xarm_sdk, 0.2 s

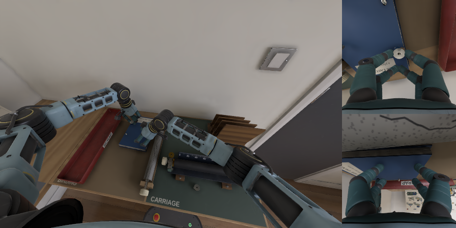R 437 219 45, 6 59 -81, -99 11 0, 60, tips 19 -38 131, 19 38 131, -19 38 131, -19 -38 131. L 546 310 38, 8 -2 -100, 32 95 0, 19, tips 18 18 131, 19 -17 131, -19 -7 127, -19 5 127. Base. Camera 130 14 586, 67 11 -74, 16 -99 0
right.set_servo_cartesian([437.4, 219.1, 45.3, -180.0, 36.2, -96.0])
right.set_gripper_position(457)
right.move_thumb(18.6, -37.9, 131.0)
right.move_index(18.6, 38.3, 131.2)
right.move_middle(-18.6, 37.6, 131.0)
right.move_ring(-18.6, -37.5, 131.2)
left.set_servo_cartesian([546.5, 310.0, 37.7, 179.8, 4.8, 161.6])
left.set_gripper_position(143)
left.move_thumb(18.5, 17.5, 130.7)
left.move_index(18.6, -17.5, 130.8)
left.move_middle(-18.6, -6.8, 127.3)
left.move_ring(-18.6, 4.9, 126.8)
base.move(0.0, 0.0, 0.0)

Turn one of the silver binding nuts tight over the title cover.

right.set_servo_cartesian([437.7, 218.7, 37.2, -180.2, 36.1, -96.3])
right.set_gripper_position(502)
right.move_thumb(18.8, -40.8, 131.8)
right.move_index(18.6, 41.8, 131.5)
right.move_middle(-18.6, 37.9, 131.1)
right.move_ring(-18.6, -38.4, 131.0)
left.set_servo_cartesian([539.6, 301.1, 37.8, 179.9, 4.8, 125.6])
left.set_gripper_position(29)
left.move_thumb(18.5, 4.2, 125.7)
left.move_index(18.6, 3.3, 121.8)
left.move_middle(-18.6, 1.1, 123.4)
left.move_ring(-18.6, -2.3, 122.9)
